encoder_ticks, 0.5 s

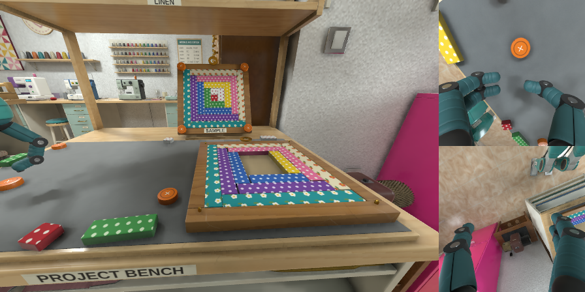R joints 97 126 -43 118 126 -109 -61, 294 -418 334, 0 0 -100, 0 100 0, 126, tips 0 -75 146, 12 74 147, -12 74 147. L joints 85 126 -91 134 -86 59 18, 273 450 52, -4 0 -100, 99 -14 -4, 35, tips 0 27 129, 12 -25 131, -12 -25 131. Torso joints 409. Base. Head 18 22. Camera 188 28 195, 88 28 -37, 30 -95 0
3149,3478,1559,3391,3485,814,1352,126,0,-75,146,12,74,147,-12,74,147,3019,3484,1015,3570,1070,2718,2255,35,0,27,129,12,-25,131,-12,-25,131,409,0,0,2048,2249,2298

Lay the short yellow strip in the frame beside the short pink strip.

3149,3476,1561,3390,3485,811,1353,126,0,-75,146,12,74,147,-12,74,147,2964,3675,867,3563,1099,2599,2146,35,0,27,129,12,-25,131,-12,-25,131,409,0,0,2048,2249,2298
